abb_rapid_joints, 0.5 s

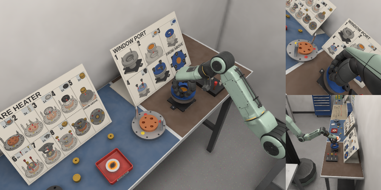R joints -6 21 102 12 -87 -16, 668 124 987, 0 1 -100, 90 44 1, 14, tips 16 40 148, 29 74 150, 8 72 149, -13 51 67. Torso joints 716. Camera 90 686 1899, 55 -34 -76, -53 -85 0
MoveAbsJ [-6.0,20.8,101.9,12.1,-87.2,-16.5], vmax, fine, tool0;
g_MoveTo 14.2;
Set_thumb [16.0,39.7,148.0];
Set_index [28.8,74.3,150.4];
Set_middle [8.1,71.7,148.9];
Set_ring [-13.3,51.4,67.0];
Set_torso [715.5];

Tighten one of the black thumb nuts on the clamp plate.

MoveAbsJ [-6.3,20.8,102.0,11.8,-87.3,-15.9], vmax, fine, tool0;
g_MoveTo 16.3;
Set_thumb [14.7,38.6,147.6];
Set_index [33.5,73.9,149.3];
Set_middle [8.4,74.0,149.0];
Set_ring [-13.3,51.5,66.9];
